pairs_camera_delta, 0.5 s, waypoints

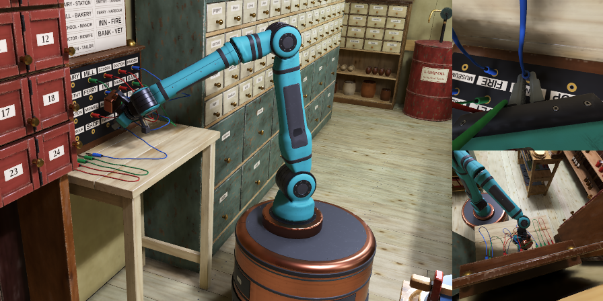R -428 -100 1866, -62 34 71, -40 64 -65, 9. Camera 678, 4 -93 -36

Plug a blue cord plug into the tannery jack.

position x=-24 y=-5 z=+10 rotation rx=+0.0 ry=-0.3 rz=-0.2 grip=-9
